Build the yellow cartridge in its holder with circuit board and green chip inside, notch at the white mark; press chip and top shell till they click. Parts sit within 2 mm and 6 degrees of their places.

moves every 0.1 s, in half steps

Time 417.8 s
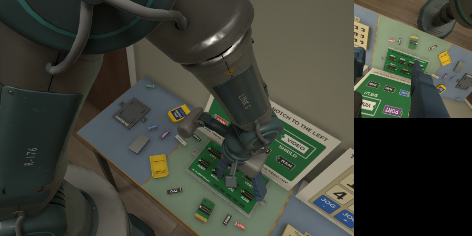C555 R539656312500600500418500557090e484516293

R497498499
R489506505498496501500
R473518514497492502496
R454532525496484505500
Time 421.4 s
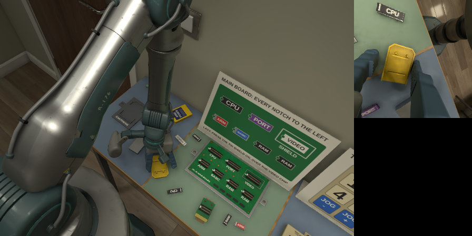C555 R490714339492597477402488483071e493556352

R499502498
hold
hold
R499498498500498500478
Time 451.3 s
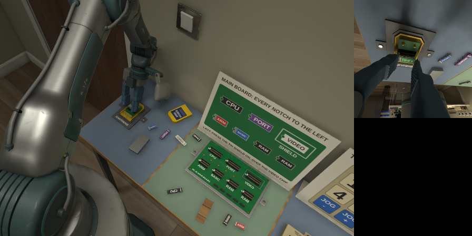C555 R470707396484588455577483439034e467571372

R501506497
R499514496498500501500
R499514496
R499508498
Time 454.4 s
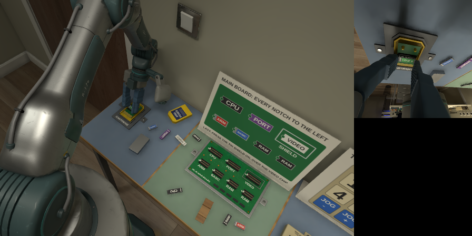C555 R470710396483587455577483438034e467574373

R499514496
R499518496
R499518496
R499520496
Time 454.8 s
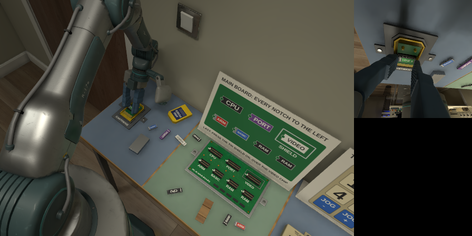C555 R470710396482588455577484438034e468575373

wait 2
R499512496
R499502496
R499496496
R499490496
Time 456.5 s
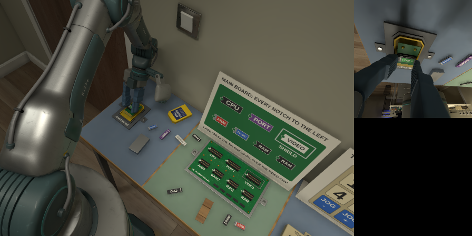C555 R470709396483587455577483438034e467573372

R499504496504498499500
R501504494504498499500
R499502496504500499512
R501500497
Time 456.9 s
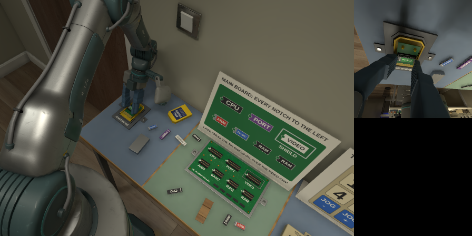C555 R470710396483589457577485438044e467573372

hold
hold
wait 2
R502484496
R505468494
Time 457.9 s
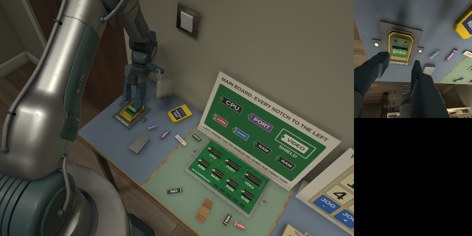C555 R474701395490591460575480437051e466562368

R563498493513500466500
R570502493516502467505
R575504492519504467500
R578504492524504468505
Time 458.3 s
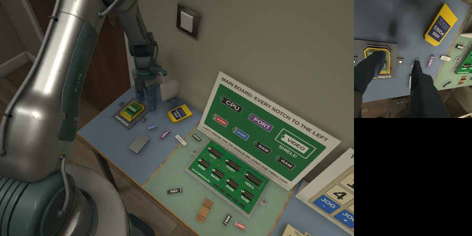C555 R491701394515594471567468433059e467558365

R581504495528506473500
R583506493531508481504
R583506493532512487500
R579506494531514493503
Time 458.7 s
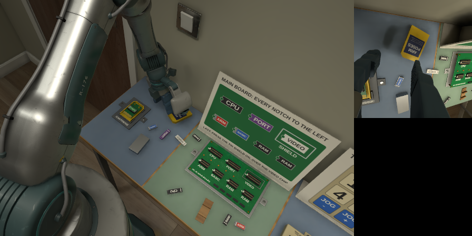C555 R508702393528596490558476422068e475554360

R564510494528512498500
R545514495522508500500
R524516496512504499500
R510516498504502499500
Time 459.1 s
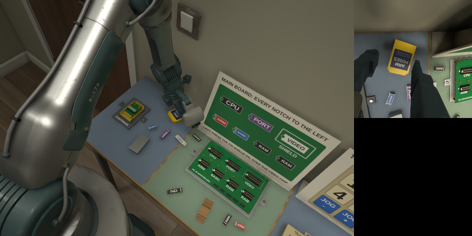C555 R519706393528596503552488415071e483555357

R503510498
hold
hold
hold
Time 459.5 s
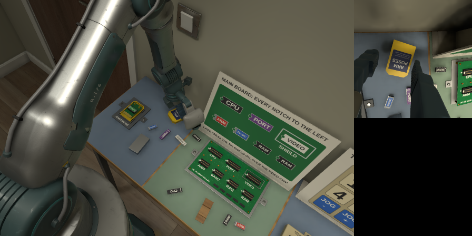C555 R519707393528596504552488415071e484557358

hold
R499498498
R499500498
hold
R499498498
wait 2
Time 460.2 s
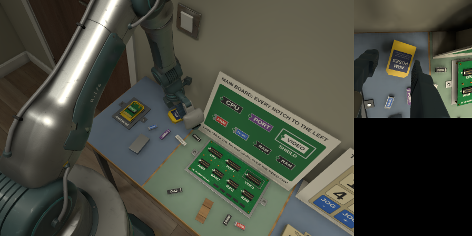C555 R519707393528596504552488415071e484557358

R503512498
R508526497501500502500
R507530495
R502520496
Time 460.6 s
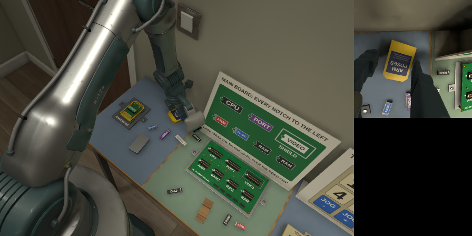C555 R520711393527596504552489415071e486561359

R499512498
R499508498
R499506498
hold
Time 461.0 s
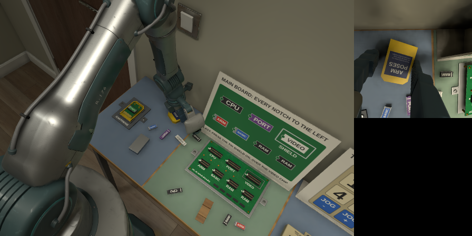C555 R520715393527596504552489415071e487563360

hold
R499498496502502499476
hold
R498498497500500500500
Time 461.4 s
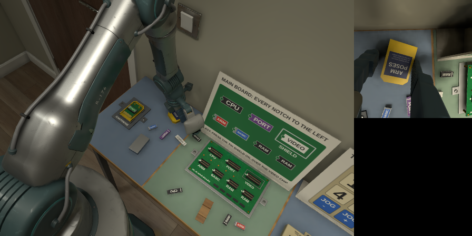C555 R521715393528596504551489415071e487563360

hold
hold
hold
hold
hold
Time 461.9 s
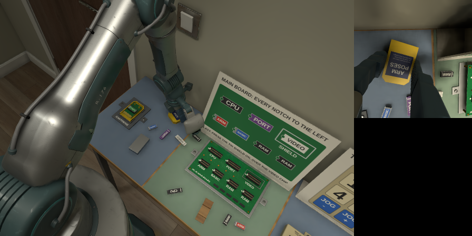C555 R520715393527596504551489415056e486563360

R501484497
R498468497500502500500
R489456498503510501500
R480452499504524502500
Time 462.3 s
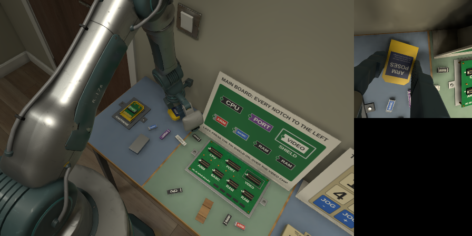C555 R519708393527596504546491412056e485558358

R468464503505540504500
R460480506508552504500
R457490508508556504500
R456494506508556504500
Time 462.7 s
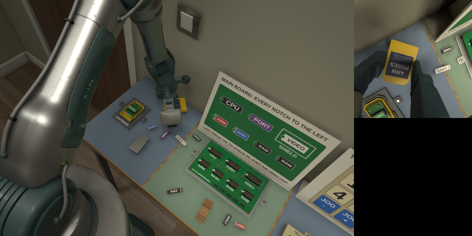C555 R511704395526597499509496400056e479554359

R456496506508556504500
R457496505508556504500
R457496505506556505500
R457498505506558505500
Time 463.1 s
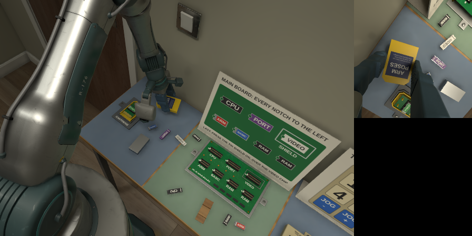C555 R501703397521597493465501406056e473554361

R457498508506558505500
R457498505506556505500
R457496505506556505500
R459496507505556507500
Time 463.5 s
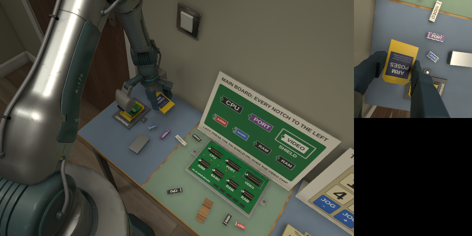C555 R492703399514598490428503431056e469555362

R459496507505556507500
R460498506503558508500
R459496507502558506500
R459496507500556507500
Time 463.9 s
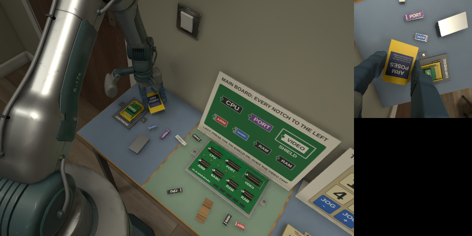C555 R483703401505599486405501469056e467555364

R459496507500556507500
R460496506498556508500
R459496507498556508500
R459496507496558508500
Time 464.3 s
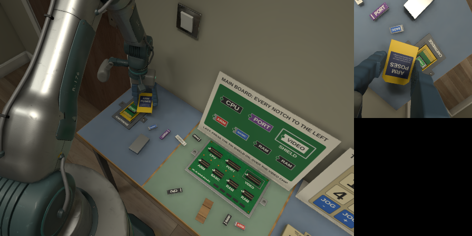C555 R473703403494599485401495512056e466556365

R459496507494558509500
R460498506494556509500
R463502506494550509500
R467504506494542509500
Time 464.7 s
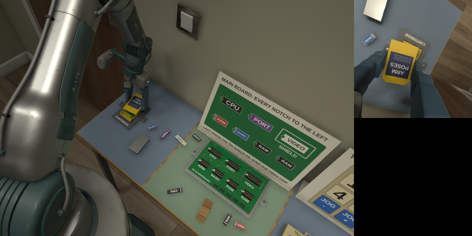C555 R465703405481597485414492551056e465558366

R478510503495532506500
R486512500498520504500
R492512498499510503500
R498508497
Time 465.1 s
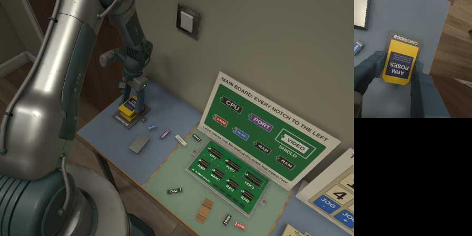C555 R462706405477596485422491562056e465561367

R501504497
hold
hold
hold
R503504501
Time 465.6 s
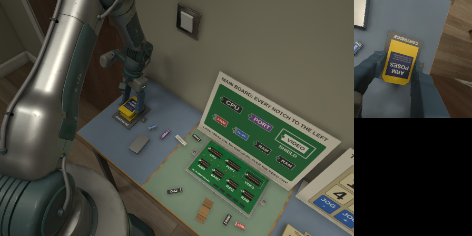C555 R462707405477596485422491562056e465561368

R503512501
R502516499
R501514497
R501510497
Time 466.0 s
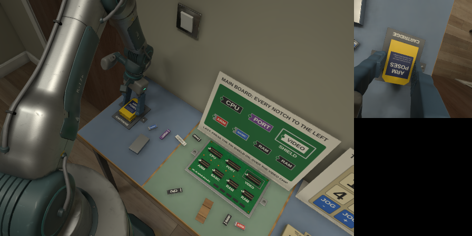C555 R462711405477596485422491562056e466564369

R502504499
R502500499
R501500497
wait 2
R501504497
R501510497
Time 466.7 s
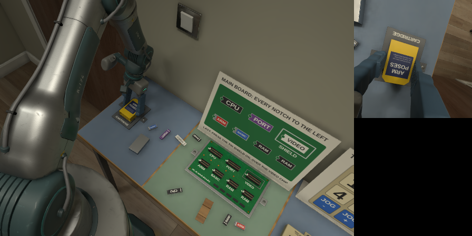C555 R462711405477596485422491562056e466565369

R501514497
R501518497
R499520498
R499522498
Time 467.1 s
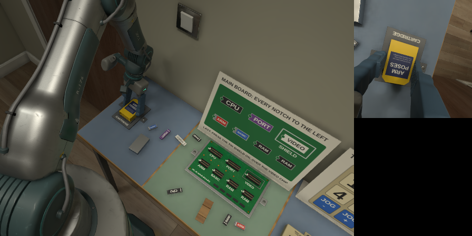C555 R462711405477596485422491562056e466566370

hold
R499520498
R499512498
R499504498
R501498497
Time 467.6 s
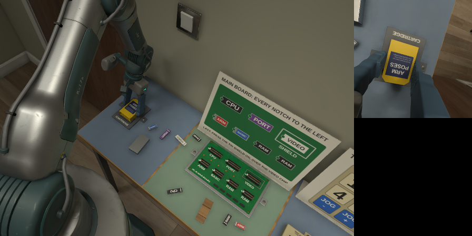C555 R462711406477596485422491562056e466566370

R501494497
R499492498
hold
hold
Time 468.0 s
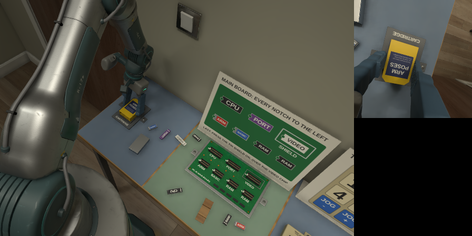C555 R462711405477596485422491562057e466565369

R501496497
hold
R501500497
R501502497502500499512
hold
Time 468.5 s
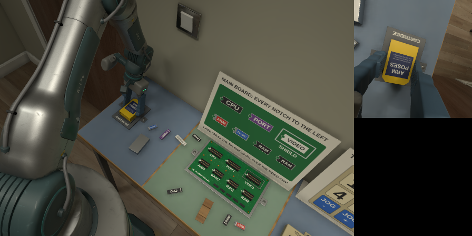C555 R462711405477596486422491562056e466565369

R501498497500500500500
hold
hold
hold
